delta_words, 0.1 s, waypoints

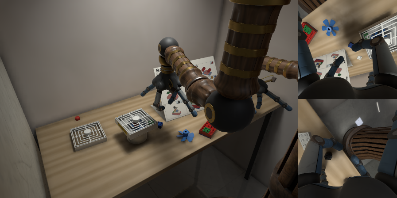R 559 601 868, 27 93 -25, -67 0 -74, 42, tips 0 -31 163, 146 0 157, 0 31 163, -146 0 157. L 74 513 788, 0 100 0, -62 0 -78, 41, tips 0 31 163, 146 0 157, 0 -30 162, -146 0 158. Base. Camera 1432, -1 51 86, 100 2 0

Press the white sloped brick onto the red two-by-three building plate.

R left 5 down 1 away 6 tipnear 1 cw 17 open 1t500499500i500500500m500499500r500500500 L away 1 tipaway 1 open 1t500500500i500500500m500500500r500500500 B500500500
